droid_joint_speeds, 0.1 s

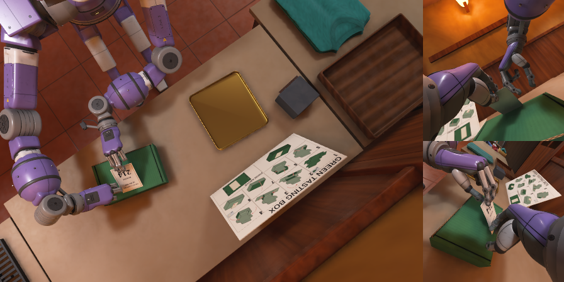R joints 100 40 -46 51 94 -90 -73, 617 -291 128, 0 0 -100, 22 97 0, 28, tips 15 26 124, 23 68 125, 6 68 125, -10 40 66. L joints 82 -7 -84 83 -43 -79 88, 571 -209 152, 82 -13 -56, -56 5 -83, 0, tips 15 -41 124, 24 -52 125, 7 -53 125, -10 -43 55. Torso joints 333. Base. Camera 789 25 1179, -13 8 -99, 52 85 0

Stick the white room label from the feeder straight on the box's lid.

[-0.02, -0.17, -0.06, 0.08, -0.07, 0.13, 0.16, 0.71, 0.000, 0.000, 0.000, 0.000, 0.000, 0.000, 0.000, 0.000, 0.000, 0.000, 0.000, 0.000, -0.10, 0.05, -0.25, -0.07, -0.24, -0.06, 0.33, 1.00, 0.000, 0.000, 0.000, 0.000, 0.000, 0.000, 0.000, 0.000, 0.000, 0.000, 0.000, 0.000, 0.013, 0.000, 0.000, 0.00]
